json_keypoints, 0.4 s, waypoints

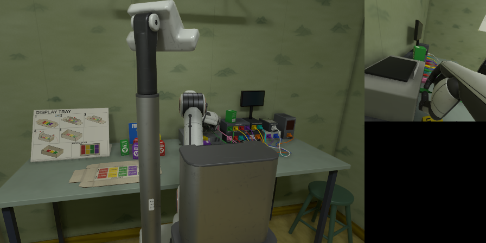R 773 -312 934, 41 -24 -88, -16 -97 19, 0, tips 24 52 154, 26 80 157, 9 65 89, -15 61 79, -32 59 72. Base. Camera -557 190 1391, 94 -22 -27, -22 -98 1
{"arm": {"points": [724.3, -283.1, 1039.3, 775.0, -302.5, 931.8, 771.8, -321.9, 935.6], "thumb": [24.0, 52.2, 154.1], "index": [25.9, 80.1, 157.1], "middle": [9.3, 64.5, 88.9], "ring": [-14.8, 61.1, 79.2], "little": [-31.6, 59.4, 71.8]}, "base": [0.0, 0.0, 0.000]}

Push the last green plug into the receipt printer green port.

{"arm": {"points": [733.3, -281.5, 1039.8, 783.5, -301.2, 932.1, 780.3, -320.5, 936.0], "thumb": [30.8, 76.3, 141.6], "index": [30.8, 56.8, 141.7], "middle": [9.3, 64.5, 88.1], "ring": [-15.1, 61.1, 78.9], "little": [-30.9, 59.4, 71.9]}, "base": [-0.4, 0.1, -0.001]}
